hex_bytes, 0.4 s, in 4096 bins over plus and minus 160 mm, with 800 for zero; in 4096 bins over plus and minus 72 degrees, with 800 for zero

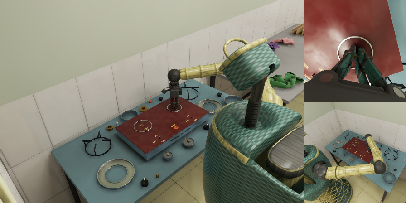R 98 981 1407, 0 100 1, 7 -1 100, 11. Base. Camera 1080, -3 56 83, 100 6 0

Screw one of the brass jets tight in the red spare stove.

8008008007FE7FBC1EF03800800800
